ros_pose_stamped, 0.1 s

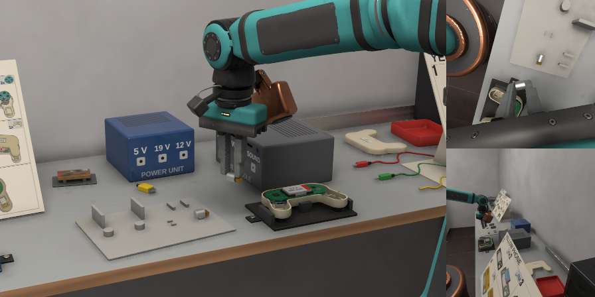R 498 97 107, 2 -1 -100, 81 59 1, 18. Camera -591 572 542, 87 -37 -32, -39 -92 1
pose: {position: {x: 0.4980, y: 0.0975, z: 0.1071}, orientation: {x: 0.455, y: 0.891, z: 0.001, w: 0.013}}
gripper: {position: 0.0176}

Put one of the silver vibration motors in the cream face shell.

pose: {position: {x: 0.4921, y: 0.0742, z: 0.1040}, orientation: {x: 0.545, y: 0.838, z: 0.000, w: 0.009}}
gripper: {position: 0.0155}
